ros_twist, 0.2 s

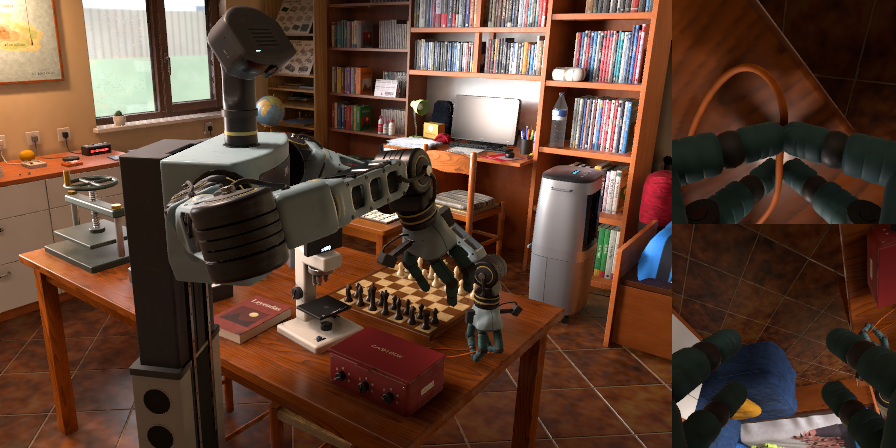R 439 -137 1146, 32 30 -90, -68 73 0, 48, tips 19 -32 131, 19 32 131, -19 32 131, -19 -32 131. L 538 301 785, 0 0 -100, 37 -93 0, 0, tips 19 5 109, 19 -6 108, -19 -7 129, -19 6 129. Base. Camera 439 -1076 1538, -18 94 -30, 98 19 0

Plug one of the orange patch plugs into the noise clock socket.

right_twist: {linear: {x: 0.002, y: -0.001, z: -0.001}, angular: {x: 0.00, y: 0.00, z: 0.00}}
right_gripper: {position: 0.048}
right_thumb: {thumb_x: 0.000, thumb_y: 0.000, thumb_z: 0.000}
right_index: {index_x: 0.000, index_y: 0.000, index_z: 0.000}
right_middle: {middle_x: 0.000, middle_y: 0.000, middle_z: 0.000}
right_ring: {ring_x: 0.000, ring_y: 0.000, ring_z: 0.000}
left_twist: {linear: {x: -0.073, y: -0.001, z: 0.161}, angular: {x: 0.00, y: 0.00, z: 0.00}}
left_gripper: {position: 0.000}
left_thumb: {thumb_x: 0.000, thumb_y: 0.000, thumb_z: 0.000}
left_index: {index_x: 0.000, index_y: 0.000, index_z: 0.000}
left_middle: {middle_x: 0.000, middle_y: 0.000, middle_z: 0.000}
left_ring: {ring_x: 0.000, ring_y: 0.000, ring_z: 0.000}
cmd_vel: {linear: {x: 0.000, y: 0.000}, angular: {z: 0.00}}
